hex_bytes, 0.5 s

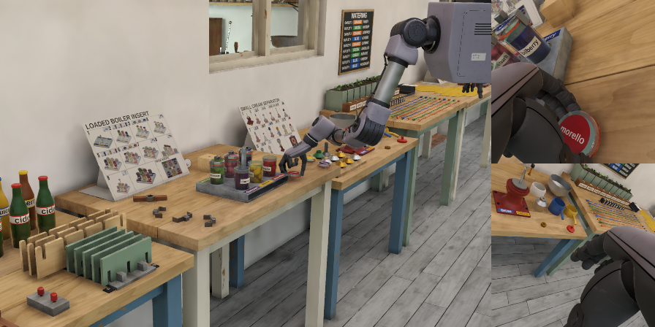R 1008 392 2553, -1 100 6, -19 -6 98, 96, tips 15 -12 123, 26 105 124, 5 106 125, -16 106 122, -40 102 103. L 206 681 2254, 1 100 0, 100 -1 -7, 49, tips 11 -14 125, 23 -77 125, 5 -80 125, -12 -41 58, -27 -38 53. Base. Camera 709, 0 28 96, 100 -2 0

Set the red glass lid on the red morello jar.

8008008008008008000008008008008008008008008008008008008008008008007106AC2C88097F5469A408147F27F98008008008008008007FE7F67EC7FD7F67E9800800800
